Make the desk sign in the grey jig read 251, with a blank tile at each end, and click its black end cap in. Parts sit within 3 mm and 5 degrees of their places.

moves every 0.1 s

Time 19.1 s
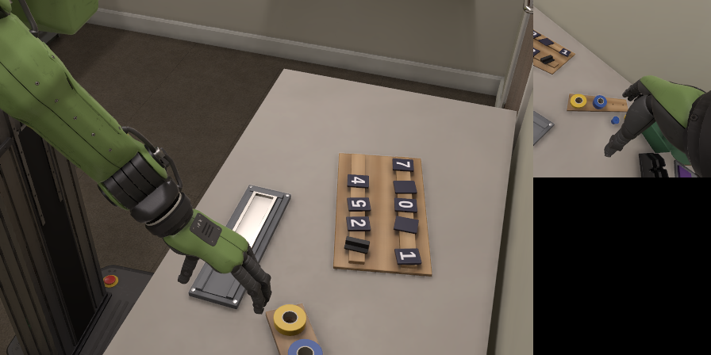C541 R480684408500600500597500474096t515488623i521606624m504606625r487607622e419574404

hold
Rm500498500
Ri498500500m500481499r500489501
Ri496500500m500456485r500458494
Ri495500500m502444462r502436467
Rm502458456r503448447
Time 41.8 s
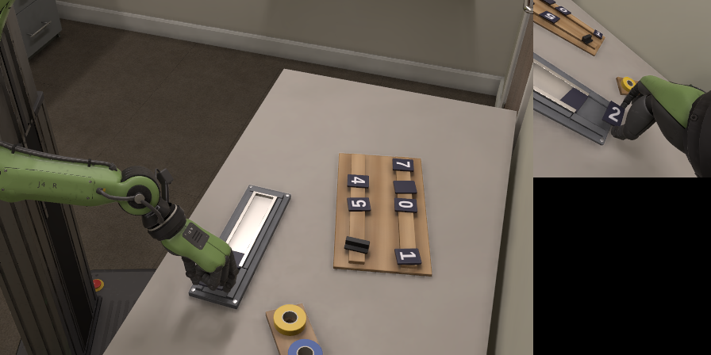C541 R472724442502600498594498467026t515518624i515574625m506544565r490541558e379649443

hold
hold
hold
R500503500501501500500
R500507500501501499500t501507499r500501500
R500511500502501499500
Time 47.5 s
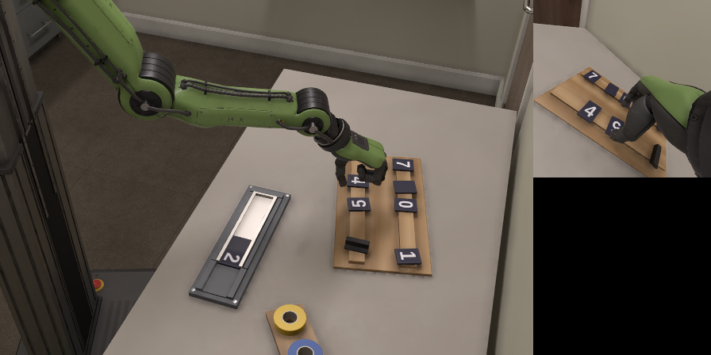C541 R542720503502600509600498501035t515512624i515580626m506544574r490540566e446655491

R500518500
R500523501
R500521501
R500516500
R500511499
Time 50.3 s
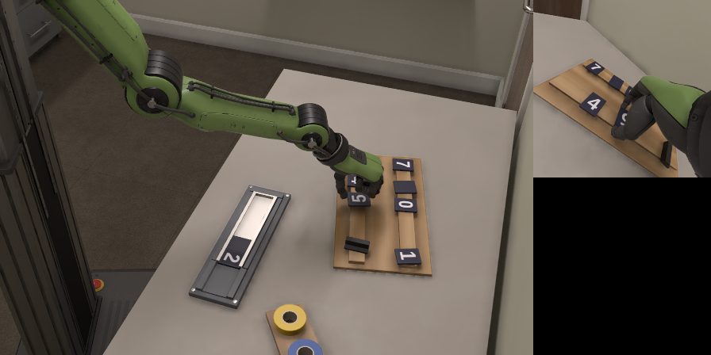C541 R542726503502600509600498501026t515518624i515574625m506544565r490541558e448654490

R492475492491489506500
R488485487487483509500
R485492483484478511500
R483496482484475513500
R481496481484473514500
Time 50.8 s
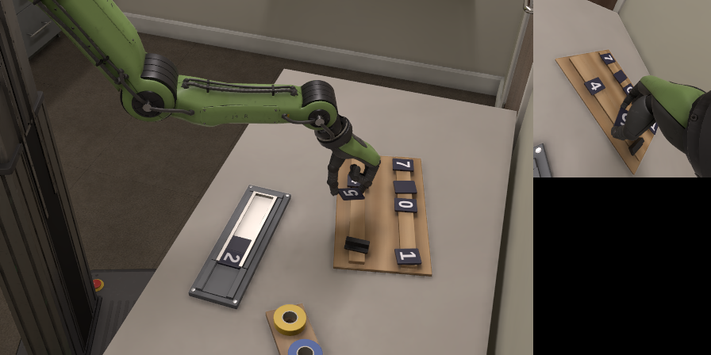C541 R535718495487598484593518531026t515518624i515574625m506544565r490541558e448654489

R480494480486472514500
R480492479487472514500
R480491479489471515500
R479491479490471516500
R479491478492471515500
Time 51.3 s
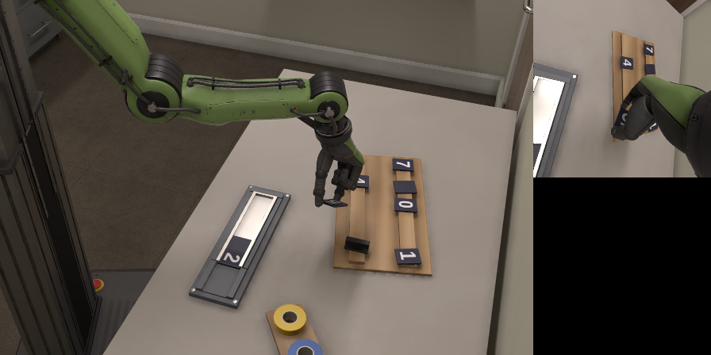C541 R524713483479586453559549564026t515518624i515574625m506544565r490541558e450653486

R478493477493470512500
R476496476494470508500
R473499475494469502500t499506500i501493499m500501500r500501499
R472501474494468499500
R474504476495470506500
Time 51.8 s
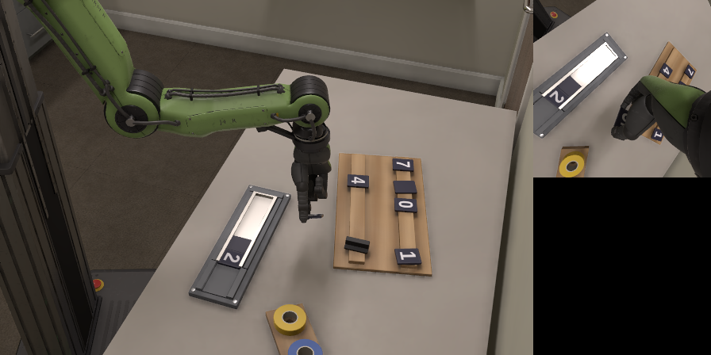C541 R512711471502577437512563577027t514517624i515573625m506544565r490542558e440658481

R480506477496474516500
R486508480498479524500
R489508483501483528500
R488507483503482528500
R485506482506480526500
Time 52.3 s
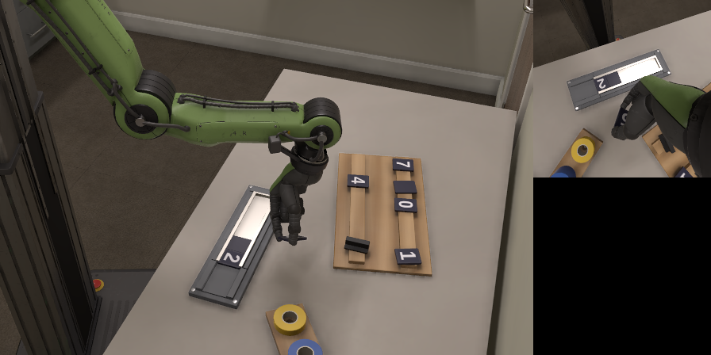C541 R503715460497577437457556571027t514517625i515573625m506545565r490542558e448654476

R481506480509478523500
R479506476511476520500
R479505474514476519500
R478504474516477519500
R475505475516479518500t501507499
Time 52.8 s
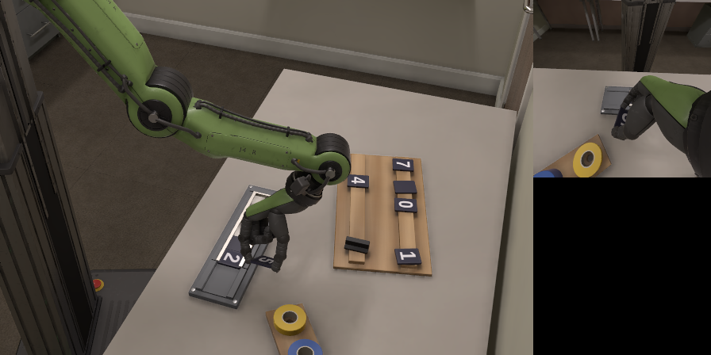C541 R492718449489587452416518551027t514517625i515573625m506545565r490542558e455649470

R472507478515482515500
R475509486510488509500
R481509493505493504500
R490506499
hold
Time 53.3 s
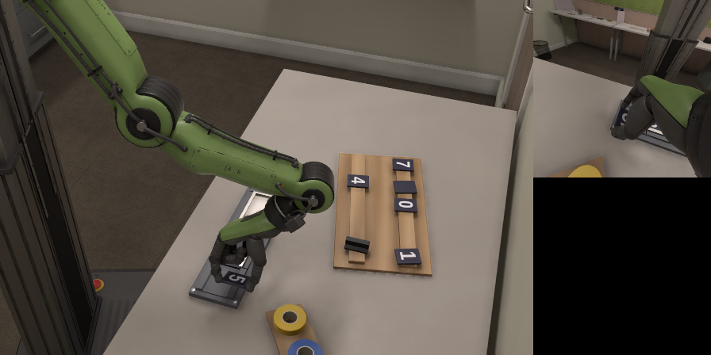C541 R481723442484592463406497534026t514518624i515573625m506545565r490542558e451651466

hold
R500500500
R498500500
R492503500498501500500
R486506501497502501500
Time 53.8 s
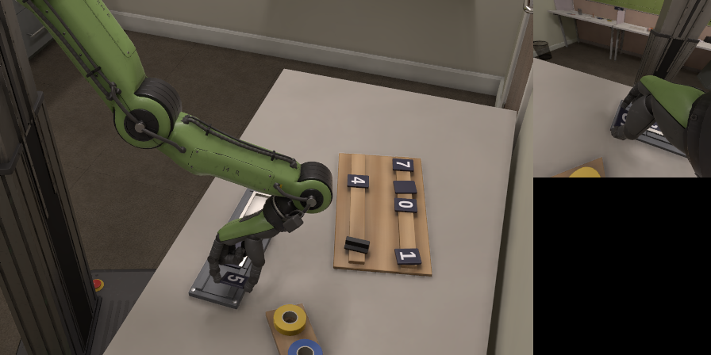C541 R480723442484591462406498535026t514517624i515573625m506545565r490542558e449651466

R479509502496503502500
R477510502496502502500
R483511501498501501500
R493510500500499500500
R498510500502498499500
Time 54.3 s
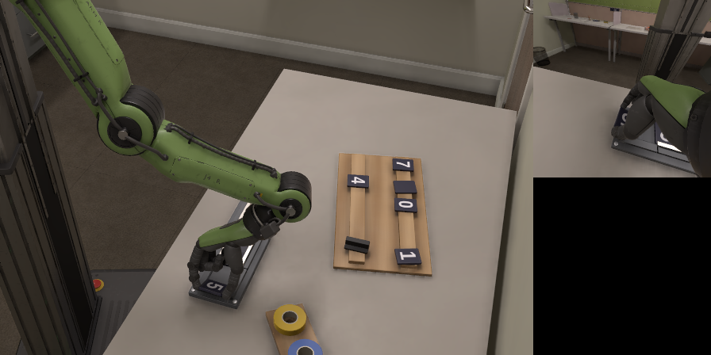C541 R471728443481589459407498537026t514518624i515573625m506545565r490542558e443655466

R500509501502498499500
R500506501
hold
hold
Rt500505499i501495499
R500501499t500502500i500498500
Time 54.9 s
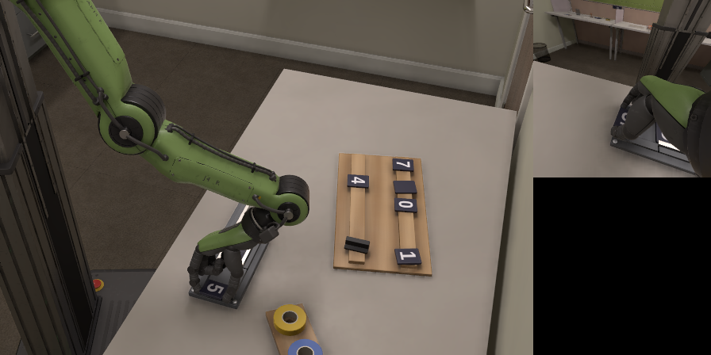C541 R471731443483590460407498536026t516518624i515574625m506545565r490542558e443655467

Rt500499500i500501500
Rt500498500i500502500
Rt499496500i500503500
Rt499495500i500504500
Rt499494500i500505500m500499504r500499504
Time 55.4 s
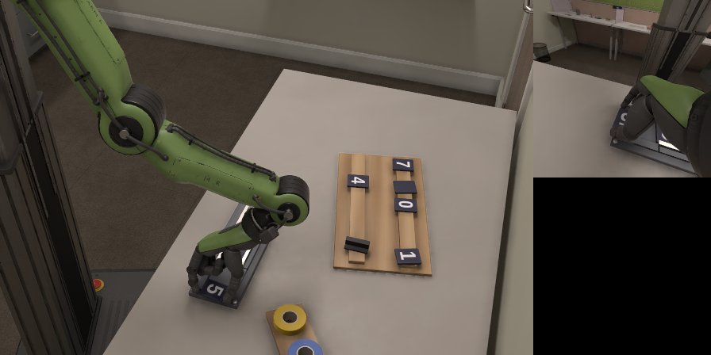C541 R471731443483590460407498536030t516516624i515577626m506545565r490542558e443655467

Rt498494500m500500506r500499505
Rt498495500m500500506r500498506
Rm500500505r500499505
Rt498497500
hold
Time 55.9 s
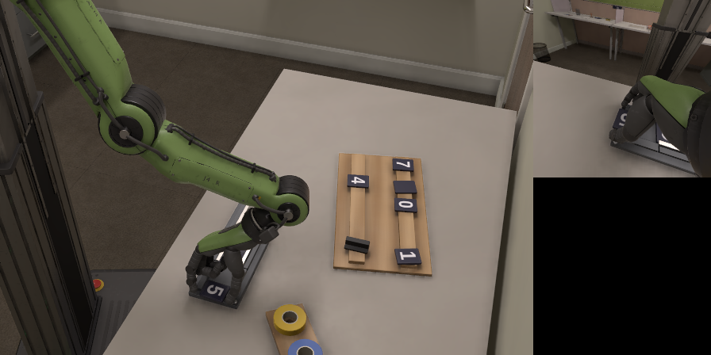C541 R471731443483590460407498536036t516511624i515581625m506544573r490540565e443655467

R500501498t497498500m500500501r500500501
R499500493
R500499488500499500500
R504499486500497497500
R510497487501494494500t501502500
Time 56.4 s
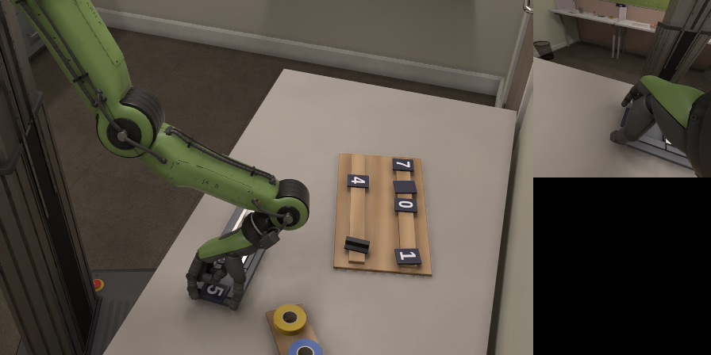C541 R473730438487591460405501533038t513509624i515581625m506544574r490540566e443654465

R514496492502493492500t501503500
R516496499503493492500
R515497510503495494500t501502500
R513498519503498496500
R511499525503500497500
